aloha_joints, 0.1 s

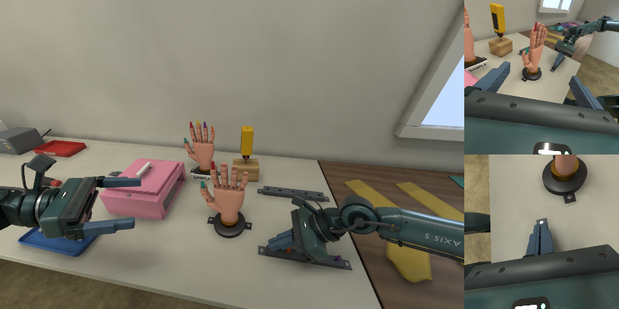R joints 65 65 -86 124 -87 40 -31, 375 -113 40, 12 69 -71, 98 -18 -1, 1. L joints 86 93 -98 124 -15 39 -90, 381 209 199, 30 -93 -22, -95 -31 0, 110. Torso joints 266. Base. Camera 119 -1 476, 85 -1 -53, -1 -100 0
[1.501, 1.616, -1.702, 2.160, -0.258, 0.687, -1.568, 1.00, 1.143, 1.140, -1.494, 2.164, -1.511, 0.704, -0.540, 0.01, 0.266, 0.000, 0.000, 0.000]

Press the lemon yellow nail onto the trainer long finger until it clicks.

[1.501, 1.617, -1.702, 2.160, -0.258, 0.688, -1.568, 1.00, 1.173, 1.149, -1.470, 2.182, -1.487, 0.738, -0.519, 0.00, 0.266, 0.000, 0.000, 0.000]
